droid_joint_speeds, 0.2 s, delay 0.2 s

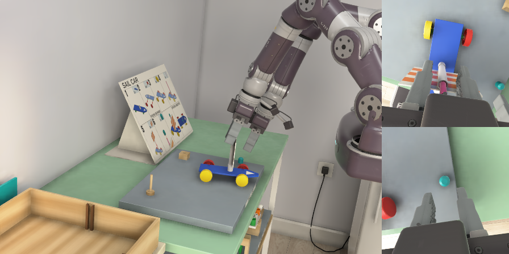R joints -1 8 64 91 83 0 -83, 426 -184 90, 30 0 -95, 2 -100 1, 33. L joints -34 40 4 107 -36 21 78, 460 -22 160, 29 6 -95, 20 -98 0, 35. Torso joints 754. Base. Camera 153 1425 642, 28 -91 -30, -95 -31 9

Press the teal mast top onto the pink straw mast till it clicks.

[0.00, -0.01, 0.00, 0.00, 0.00, 0.00, 0.00, 0.65, 0.01, -0.19, -0.14, 0.05, 0.36, 0.23, -0.40, 0.62, 0.000, 0.000, 0.000, 0.00]
